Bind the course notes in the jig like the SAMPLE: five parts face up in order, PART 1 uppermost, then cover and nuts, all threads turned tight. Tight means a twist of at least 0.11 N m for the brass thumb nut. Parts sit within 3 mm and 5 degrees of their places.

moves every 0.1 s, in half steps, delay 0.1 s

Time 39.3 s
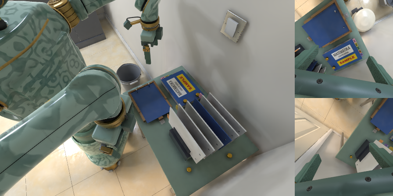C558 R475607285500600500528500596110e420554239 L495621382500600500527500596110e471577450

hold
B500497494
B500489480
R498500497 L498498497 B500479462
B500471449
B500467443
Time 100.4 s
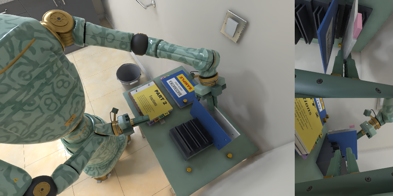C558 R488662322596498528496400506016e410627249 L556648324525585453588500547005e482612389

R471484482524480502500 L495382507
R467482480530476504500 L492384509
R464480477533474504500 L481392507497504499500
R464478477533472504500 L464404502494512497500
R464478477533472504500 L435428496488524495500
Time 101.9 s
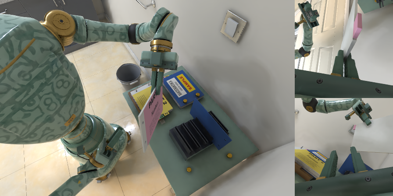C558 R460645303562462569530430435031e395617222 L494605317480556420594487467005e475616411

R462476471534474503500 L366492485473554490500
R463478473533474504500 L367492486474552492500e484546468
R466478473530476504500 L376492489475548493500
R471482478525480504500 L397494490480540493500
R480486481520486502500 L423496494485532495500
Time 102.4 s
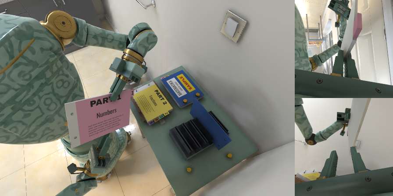C558 R451639295547443568549453427031e390620220 L459603313447542426567468433005e471627405

R488492491512492500500 L454496496490520499500
R494496497504496500500 L480496498
L491498501497502499500
hold
hold
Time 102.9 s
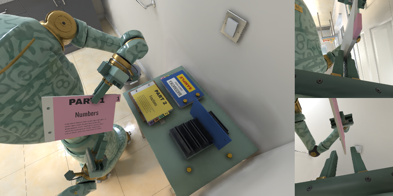C558 R448637293543438565555461426031e388621220 L447602312437538432555461426005e470630401

hold
R504494507e509494504
R507486512e514492504
R513476523e516490504
R517470529502500499500e520490507
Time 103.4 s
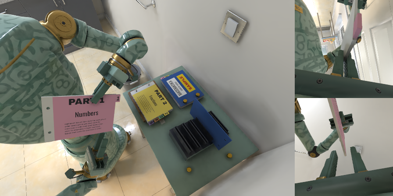C558 R449635295543438565555461426031e390620220 L447603312437538432555461426005e470630401

R517470529
R513476523
R507484512
hold
R499498503
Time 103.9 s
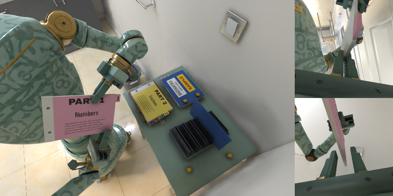C558 R452629300542437565555461426031e394618222 L447603312437538432555461426005e470630401

R500500500500500500470
R500500500
hold
hold
L500500500499500503500
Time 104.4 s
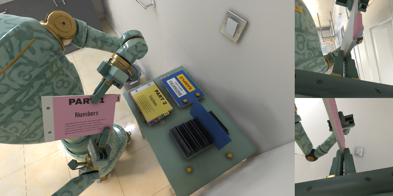C558 R452629300542437565555461426005e394618222 L447602312437538432555460426005e470630401

hold
L498498501
hold
hold
L498500501500500500521
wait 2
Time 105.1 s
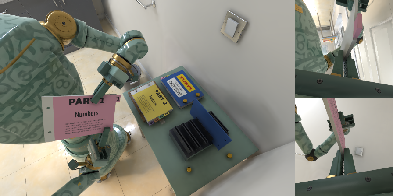C558 R452630300542437565555461426005e394618222 L448603312437538432555460426005e470630401

L500498500
L506496506
L513490515
R499500503497500499500 L529484530503500501500
R502502503496502500500 L548476546504498500500e509470536
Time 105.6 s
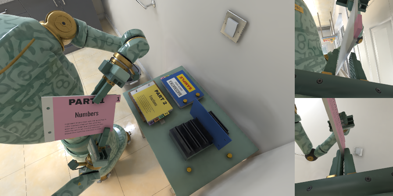C558 R453630300542437565555461426005e394618222 L449602313437538432555461426026e470629402

R509508508490508499500 L562482552511492498500
R519518517482516497500 L568498542520486498500
R528528525473522497500 L573518534531480498500
R539538531464530498500 L576536532540476498500
R543542535459534496500 L574546536546472496500
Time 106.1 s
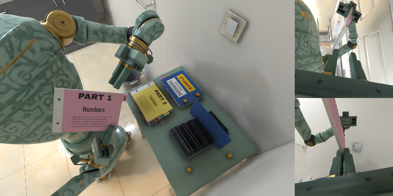C558 R457634304548445568546450427005e396617223 L466600324444548433562472427026e473618413

R544544537456534495500 L566550543549468497500
R545544534455536494500e525500523 L557554548550468494500
R546544531457536493500 L548558551550470494500
R546544531458536494500 L536562555548470495500
R546544531456536495500 L525566559548468495500
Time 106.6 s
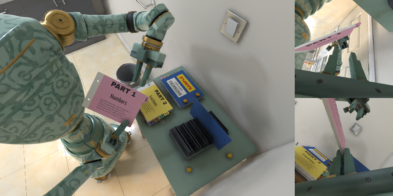C558 R469646313569470566520420443005e402618229 L483615336462577449580500441026e474605422

R544544532456536495500 L514570564551468496500
R543544531458536494500 L506572566551470496500
R544544528458536494500e522528559 L497576571549470497500
R544542528458536494500 L486578575548470495500
R541538527460534495500 L476574574546472496500
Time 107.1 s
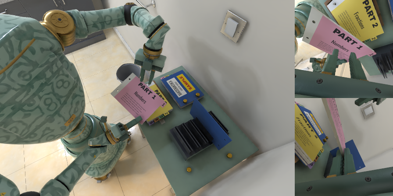C558 R482658321587490548501403477005e407625241 L486635354476595480594518472026e471600429

R534532522466530497500 L473566566540476498500
R525522516473524497500 L476552551530482496500
R517512509485514497500 L481532532520488498500
R506506503493508500500 L490514515509494499500
L496504505
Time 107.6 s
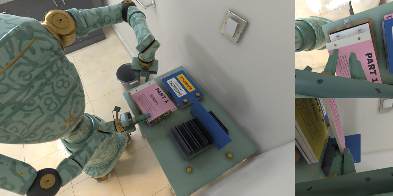C558 R490666327596498528496400507005e410631256 L481651369480598508598521498026e468599433

L498500501
hold
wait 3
L499500498
hold
hold
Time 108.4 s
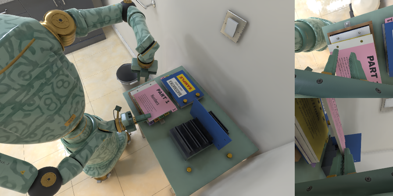C558 R490667327596498526496400508005e410631257 L480651370479598508598521499026e467599433

hold
R497500506
R495504512
R490506519
R486508524
R487506521
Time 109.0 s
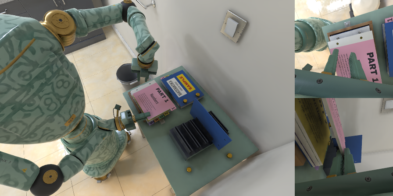C558 R489668330596498526496400508005e409632258 L480651370479597508598521499026e467599433

R490506515
R495506507
R499506503
R498510501
R498512501
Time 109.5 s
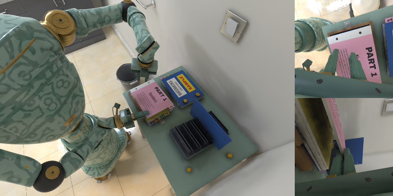C558 R487670333596498526496400508005e409634262 L480651370479598508598521499026e467599433

R498510501
hold
R499500498
hold
hold
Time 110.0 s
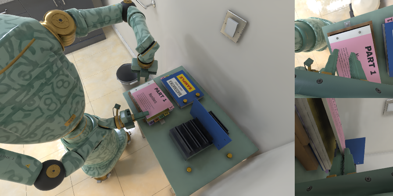C558 R487672333596498526496400508005e408635263 L480651370479598508598521499026e467599433

hold
R500504500 L509494492496496498500
R500510500502500499510 L523488480492490493500
R498508501502500499508 L545480462482484489500
L564474447475476484500e506514487
R500500500 L582466434467470480500
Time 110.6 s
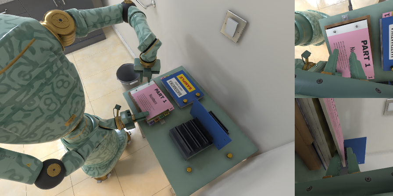C558 R487674333596498526496400508012e408636264 L486649365483599500599517504026e468600432

L592460426464466477500
L598456422461464476500
L600456421460462475500
L599458424464466477500
R499498498 L599462427469472479500
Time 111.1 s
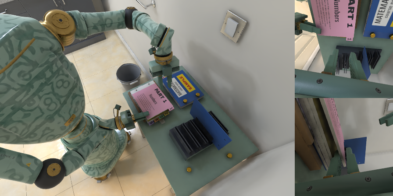C558 R487674333596498526496400508013e407636264 L510639346508594467595503532026e472605426

R504498491 L595474429478480485500
R510500478 L592484431485488490500
R520500463 L588490433
R524498454 L581496437498498497500
R519498461 L563498450
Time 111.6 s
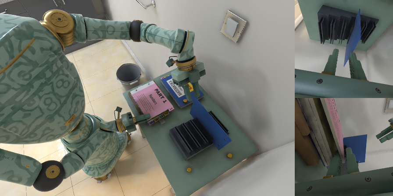C558 R490674328596498526496400507013e408635261 L536633327524585454589501546026e480609406

R513498474 L546498464
R506498490 L527498482
R501500497 L509500492
hold
hold
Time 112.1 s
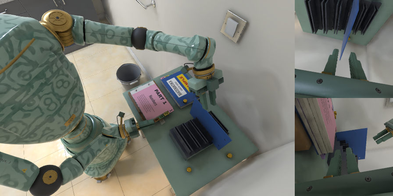C558 R493674322596498526496400507013e409633258 L547633319524585453588500547026e484608392

L500498500
hold
R498496501 L500500500
R496488500 L500510500
R495478499 L498520501
R489462497e507480473 L498538501
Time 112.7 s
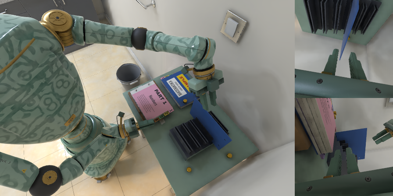C558 R493673322596498526496400508013e409633257 L547634319525585454588500547026e483608392

R486448496 L498554501
R486448496 L498560501
R489458497 L498552501
R493474500 L500536500
R497488499 L500518500
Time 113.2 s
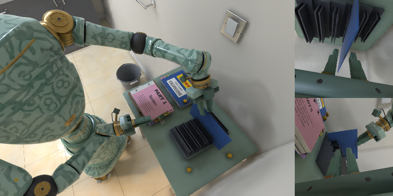C558 R490661321596498526496400508013e410627250 L547647319524585454588500547026e481614392

L498508501
L497502499500498500474
R498500501
L500498500500500500500
hold
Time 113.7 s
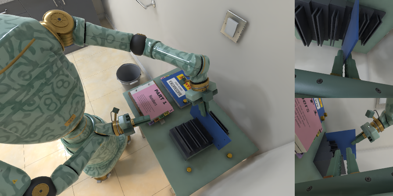C558 R490660321596498526496400507013e410627249 L547650319525585454588500548003e481615392

L497494499
R495496499503496501500 L497474499
R490494494507492500518 L497450499
R482490489514488501500 L495418503
R475488484520484502500 L494394506
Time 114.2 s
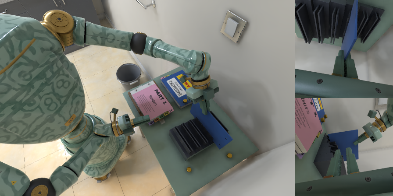C558 R489660321596497529496400505014e409626247 L547645319525585454588500547003e482613392

R468484481527478503500 L493384508
R465482479533474504500 L489388509500502500500
R464480477533474504500 L473400506496510498500
R462480478533474504500 L455416503491518496500
R463480480532474503500 L429442497485530495500
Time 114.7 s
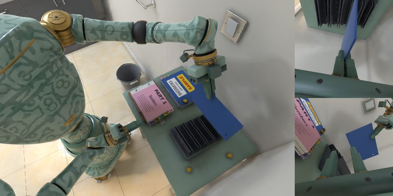C558 R480655315588491546501402479031e404623235 L544617320524584452590500545003e485601394

R462480478532472503500e484482468 L406466489480540493500
R462480478533472504500 L392484484477548492500e478542545
R463478475534474503500 L383490482474552492500
R463478475534474503500 L380492484474554492500
R461478476533474504500 L378492485474554492500
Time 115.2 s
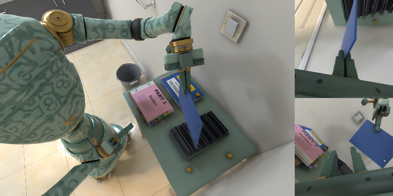C558 R470650309576478561513413452031e399619226 L519607318508572432600498509003e481607406

R463478475533474504500 L378492485474554492500
R462480474534472503500 L376492486474554492500e477544509
R462478474534472503500 L377492488474552492500e478546499
R462478474533474504500 L377492488474552492500e481546490
R462478474533474504500 L376492489473554490500
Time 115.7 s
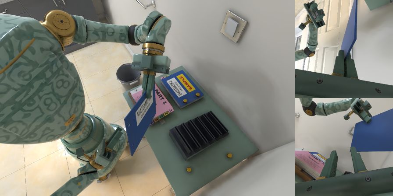C558 R460644302560460569531432433031e394618222 L487605314477556420592486463003e475618411

R463478473534474503500 L377492490473554490500
R466478473533476504500 L383492493474550492500
R465480476530476504500 L393494495477546492500
R473484481522482501500 L416494495483538494500
R483490487514488501500 L442496496487526498500
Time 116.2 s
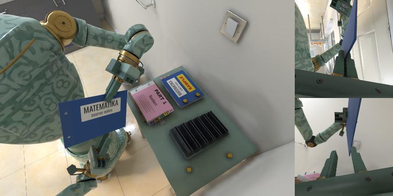C558 R450639295546442567550455426031e389621220 L455603312445542427565466432003e471627405

R492494493510494501500 L469498499493514500500e493516483
hold
L496498500
hold
hold
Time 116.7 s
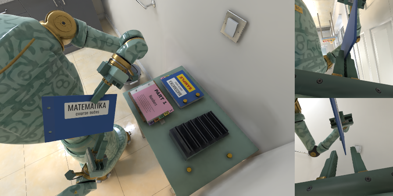C558 R448637293543437565555461426031e388622220 L447603312437539433555461426003e470630401

hold
R503492505
R507486512
R513476523
R517468529e525482507
R516470528500498500500
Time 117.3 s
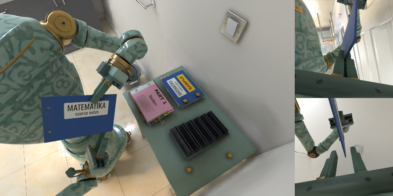C558 R450635295543437565555461426031e389621220 L447603311437539433555461426003e470630401

R512478521
R507488512
R500494504
hold
hold
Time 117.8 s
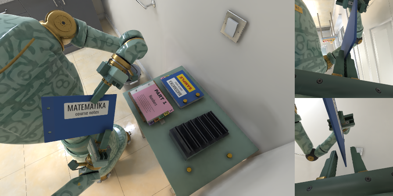C558 R452630300543437565555461426031e393618222 L447603311437539432555461426003e470630401

R500500500500500500470
hold
hold
hold
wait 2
L498500501500500500524
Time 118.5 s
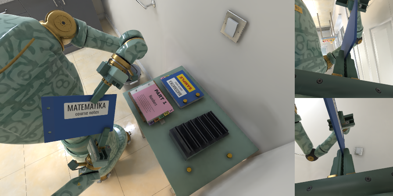C558 R452630300543437565555461426002e393618222 L447602311437539432555461426003e470630401

hold
hold
hold
L506496506
L514490517
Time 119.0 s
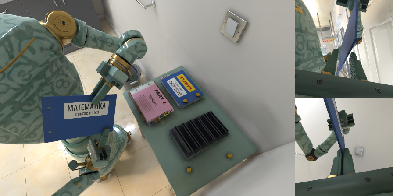C558 R452630300543437565555461426002e393618222 L447603312437538432555461426027e470630401

R501500502500502500500 L530482531
R503502505497504499500 L548476546503498501500
R509508511490508499500 L561482550511494498500
R519518517480514498500 L568498542520488498500
R530528524470522496500 L573518534531480498500
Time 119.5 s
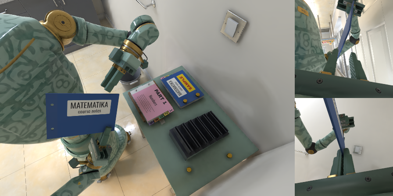C558 R454631302545440566551457426002e394618222 L459599322440543432558465426027e472623409

R539538531463530496500 L576536532542474497500e512450532
R543542535459534496500 L574546536546470496500e510452529
R543544535456536495500 L568550542549468497500e505454529
R545546534455536494500 L557554548549468497500
R545546534455536494500 L546560552548468495500
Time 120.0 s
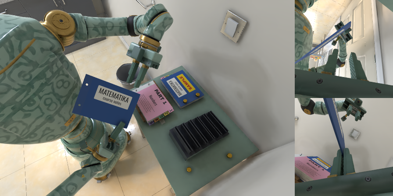C558 R465642310563463568528429436002e398618225 L479610332457569442575492435027e474609419

R547546533456536495500e521514532 L536564555550470494500
R546544531456536495500e523516535 L527566558551470496500
R546544531456536495500e519524542 L515570563549468497500
R545544530456536495500e519528549 L505574569548470495500
R545542530456536495500e520528558 L494576573548470495500
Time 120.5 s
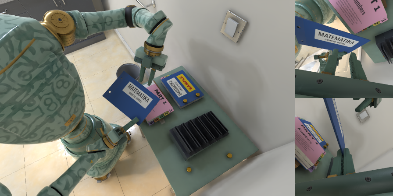C558 R478655319582485555506406466002e404623235 L487628348473591470591514462027e473602426

R545542530458538494500e520532567 L484578576549470497500
R540538525460534495500e517530569 L477574573546472496500
R534532522465530495500 L475566565540476498500
R525522516473522497500 L476550551530482499500
R515514510484514500500 L483530531518488499500
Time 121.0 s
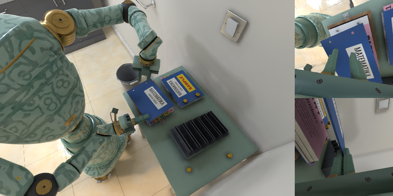C558 R489665326595497531496400502002e408630252 L482648367479598503598521494027e468600432

R506506503493508500500 L490514515511494498500
L496504505
hold
R500500500
hold
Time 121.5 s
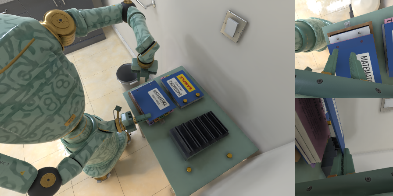C558 R490666327596498527496400508002e409632256 L480651370479597509598521499027e468600433

hold
R498500504
R494502510
R490508519500498500500
R487510526
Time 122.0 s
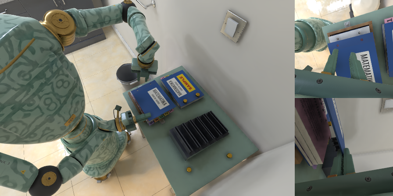C558 R490667328596498527496400508002e409632257 L480651370479597509598521499027e468600433

R488508523
R492506514
R497506506
R499508503
R498512501
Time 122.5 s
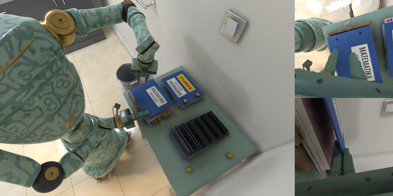C558 R488670333596498527496400508002e408635261 L480651370479597509598521499027e468600433

R497512499
R499508498
R500504500
hold
hold
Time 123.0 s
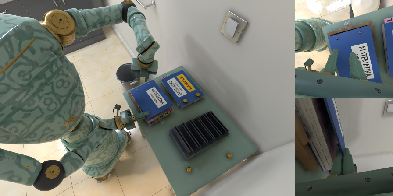C558 R488672333596498528496400508002e407636262 L480651370479597509598521499027e468600433

hold
R500500500
R500504500502500499510
hold
R499502498500500500500
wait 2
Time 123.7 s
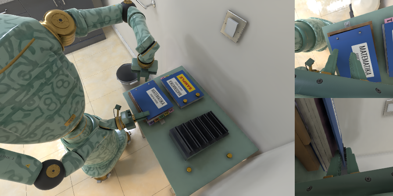C558 R488673333596498528496400508012e407636263 L480651370479597509598521499027e468600433

R498498501
hold
hold
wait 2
R501500497
R504500491
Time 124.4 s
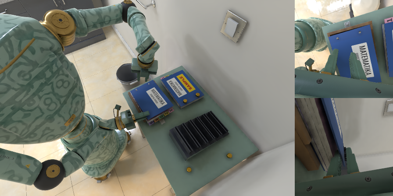C558 R488673333596498528496400508012e407636263 L480651370479597509598521499027e468600433

R511498480
R518496464
R522488455
R507460464
R488430484499500498528
